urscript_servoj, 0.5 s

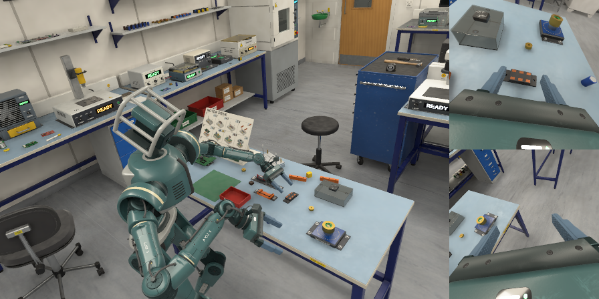R joints 70 58 -60 125 41 -76 -122, 536 -221 1072, 82 6 -57, 8 -100 0, 110. L joints 4 58 -14 91 101 -34 128, 525 362 843, 71 -49 -51, -57 -82 0, 72. Torso joints 387. Base. Camera 620 -1006 1883, -24 83 -50, 97 22 -12
servoj([1.2149, 1.0190, -1.0554, 2.1823, 0.7202, -1.3199, -2.1212]) # right
rq_move(0) # right
servoj([0.0743, 1.0117, -0.2418, 1.5891, 1.7576, -0.5950, 2.2415]) # left
rq_move(88) # left
set_torso([0.387])
set_base([0.000, 0.000, 0.0000])

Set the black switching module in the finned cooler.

servoj([0.1826, 0.8779, -0.3139, 1.4376, 1.7209, -0.6137, 2.1508]) # left
set_base([0.000, 0.000, -0.0002])
